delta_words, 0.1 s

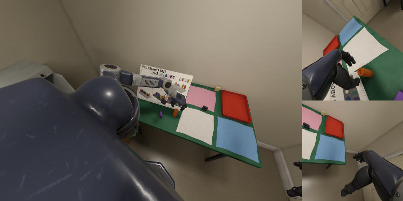R 484 426 0, 0 100 0, 79 0 62, 96, tips 15 -12 123, 21 106 124, 4 106 125, -13 107 122, -28 104 102. L 192 616 416, 5 99 13, -93 0 38, 44, tips 15 -17 124, 24 -76 125, 7 -76 125, -10 -40 66, -21 -39 60. Base. Head 52 52. Camera 735, 0 79 61, 100 0 0

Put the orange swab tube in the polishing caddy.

R right 0 L down 2 open 1t500500500i500500500m500501500l500500500 B500500500
